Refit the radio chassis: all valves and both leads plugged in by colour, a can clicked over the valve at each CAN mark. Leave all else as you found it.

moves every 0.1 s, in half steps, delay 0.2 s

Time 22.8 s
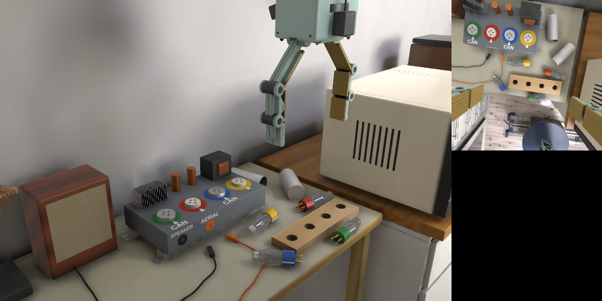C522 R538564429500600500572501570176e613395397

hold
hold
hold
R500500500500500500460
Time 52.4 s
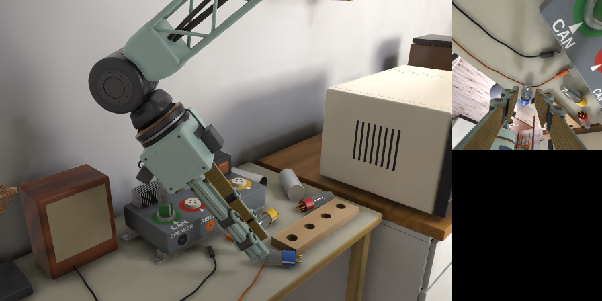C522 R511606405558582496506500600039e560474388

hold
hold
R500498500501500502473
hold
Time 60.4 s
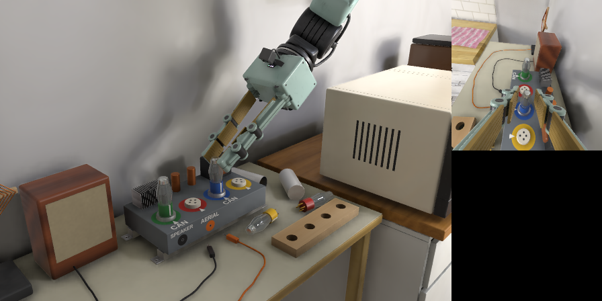C522 R498582445439563451437500578037e604433443

hold
R506492505
R512484511
R523470518
R528464521
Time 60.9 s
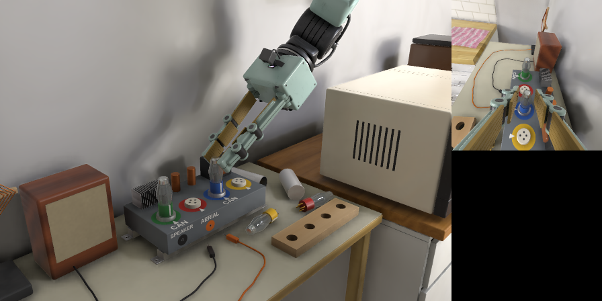C522 R498582445439563451437500578037e604433443

R528460516505500496500
R526466509510498491500
R520480490516496484500
R514492477522496478500
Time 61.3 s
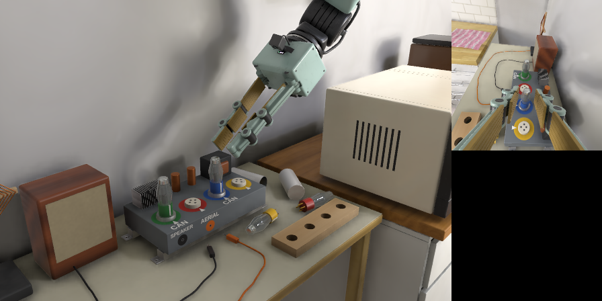C522 R503575449439563452438499578037e610427443

R510498465528496474500
R509498463531498473500
R507500464531498473500
R509500462531496471500
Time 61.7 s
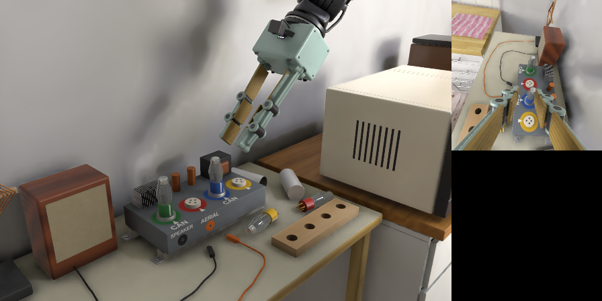C522 R507572445449576460436497576037e611417433

R507502464531496471500
R506504465531496471500
R504508467531498473500
R504516473531498473493
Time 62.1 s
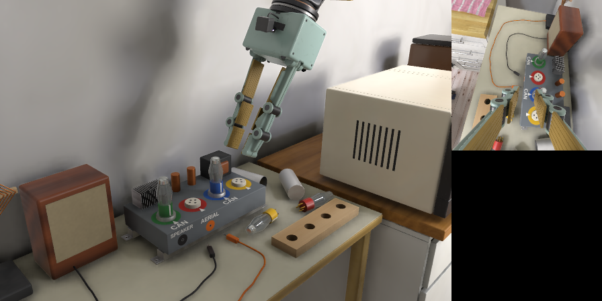C522 R509572438465591476433493574037e608409417

R503524478531496473500
R503530484531496471500
R502536487531498471500
R501538489533498473500
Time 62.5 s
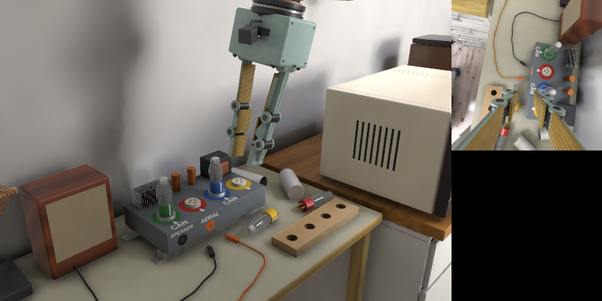C522 R510574432482598495430491571030e602408404

R501536489534496475500
R501538489534496475500
R503538489533498473500
R502538487533498473500
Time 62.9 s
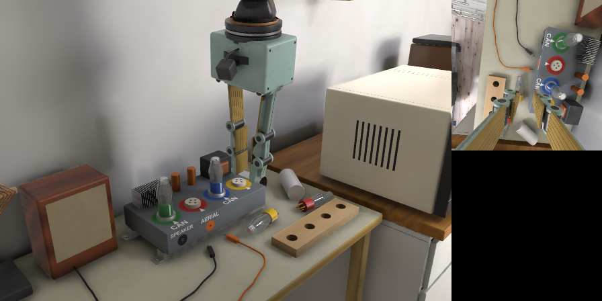C522 R511582430501599515427491567030e591416393

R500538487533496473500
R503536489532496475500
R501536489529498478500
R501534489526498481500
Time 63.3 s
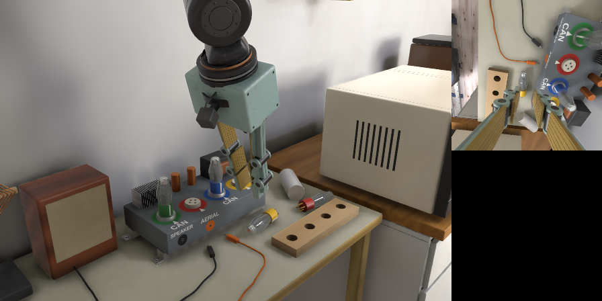C522 R511589427518592534424491564030e579429382

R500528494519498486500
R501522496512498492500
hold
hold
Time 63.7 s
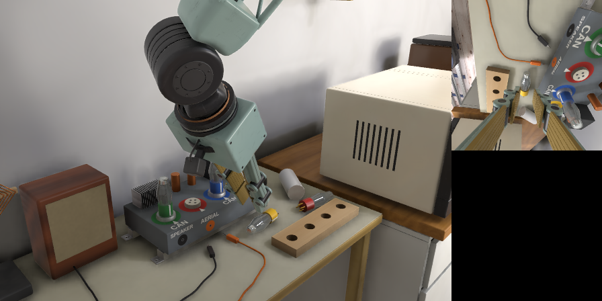C522 R511596426530582549422492562030e570443374

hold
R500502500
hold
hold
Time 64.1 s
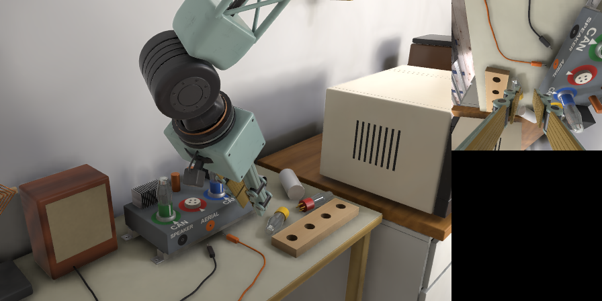C522 R512597426530581551421491561030e569445373

R511500507501496496508
R522498516501492491500
R536498528501484485500
R548496539502480480500
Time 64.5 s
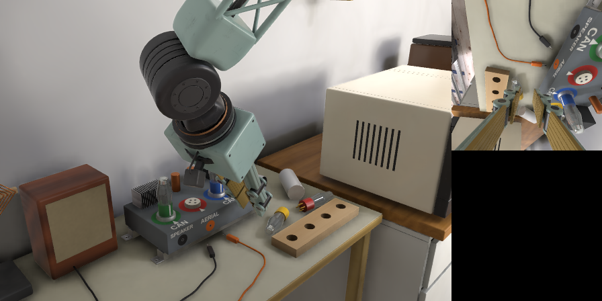C522 R512597426531580551421492560030e569445373

R551500541502480480500
R545502536503482482500
R531506526502486487500
R517506514501492491500
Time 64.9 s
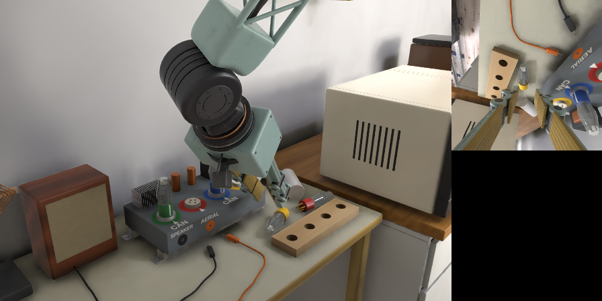C522 R521597433533576556413501549038e570443375

R508506506
R503502501
hold
hold
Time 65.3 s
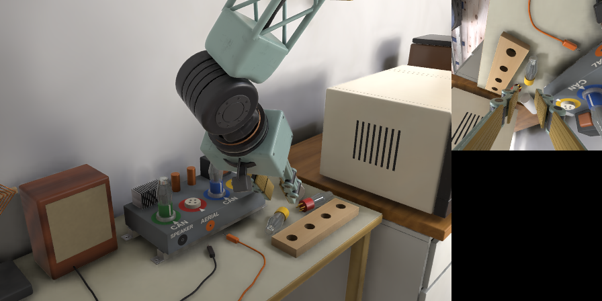C522 R526598436534574559410507543038e570443377

R499516498
R498532501
R498550501
R500554500
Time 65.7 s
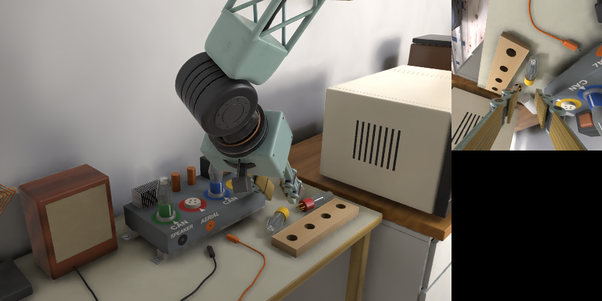C522 R526599436534574559410507543038e570444377

R502544499
R500526500498500501500
hold
R500502500
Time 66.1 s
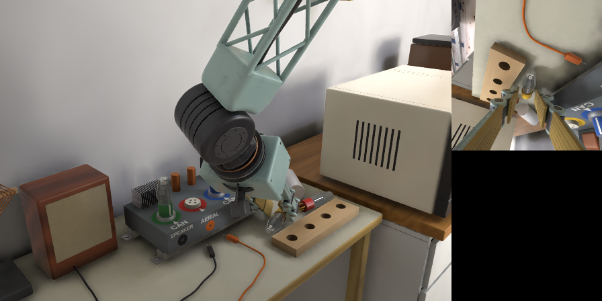C522 R526609437535573559410507544038e566452377

hold
R500500500501500502480
hold
R500500500500500500500
